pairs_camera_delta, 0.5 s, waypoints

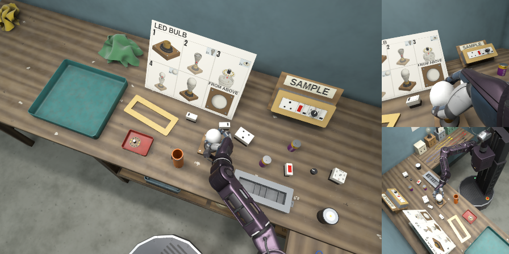R 82 40 918, -48 -30 83, 79 -56 25, 54, tips 15 11 104, 20 78 107, 6 77 105, -9 35 47, -18 35 43. Base. Camera 980, 1 -40 -92

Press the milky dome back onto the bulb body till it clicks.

position x=+4 y=+3 z=-14 rotation rx=-0.1 ry=+0.0 rz=+0.0 grip=+27 thumb thumb_x=-1 thumb_y=-19 thumb_z=-1 index index_x=+0 index_y=+10 index_z=-2 middle middle_x=-1 middle_y=+8 middle_z=+0 ring ring_x=+0 ring_y=-2 ring_z=+4 little little_x=+1 little_y=-2 little_z=+5 | base forward=+0 left=+0 turn_left=+0.0
